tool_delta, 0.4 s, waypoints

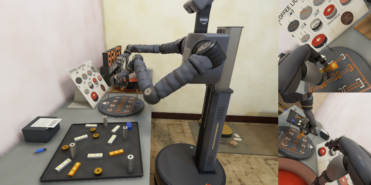R -128 296 1312, -15 90 -41, -30 -44 -85, 96, tips 15 -12 123, 21 106 124, 4 106 125, -13 107 122, -28 104 102. L -112 379 1055, -1 100 0, 99 1 -15, 5, tips 15 -32 125, 16 -60 126, 7 -45 62, -10 -43 56, -22 -42 51. Base. Camera 504, 0 37 93, 100 0 0

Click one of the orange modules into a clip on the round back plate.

R500501500t500500500i500500500m500500500r500500500l500500500 L518496500500500497495t501487496i502512496m500500500r500500500l500500500
